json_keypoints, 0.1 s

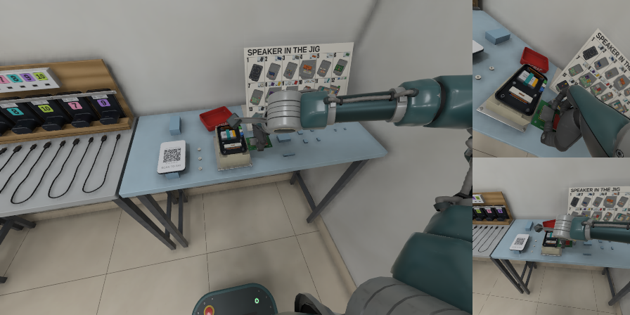R 514 -155 91, 4 1 -100, 100 -5 4, 14, tips 18 26 107, 18 66 108, 6 44 63, -10 41 57, -22 42 51. Base. Camera 128 -18 496, 63 -11 -77, -18 -98 0
{"arm": {"points": [509.4, -156.1, 211.1, 496.9, -154.3, 90.5, 531.2, -156.2, 91.8], "thumb": [17.9, 25.7, 107.2], "index": [17.8, 65.9, 108.2], "middle": [6.0, 44.2, 63.1], "ring": [-10.1, 41.5, 56.6], "little": [-21.5, 41.5, 51.2]}, "base": [0.0, 0.0, 0.000]}

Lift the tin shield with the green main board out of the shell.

{"arm": {"points": [500.5, -189.8, 177.6, 494.6, -188.8, 57.3, 514.6, -189.9, 58.0], "thumb": [18.1, 33.8, 103.8], "index": [19.2, 56.4, 104.1], "middle": [6.0, 44.4, 62.9], "ring": [-10.1, 43.5, 55.6], "little": [-21.1, 41.6, 50.8]}}
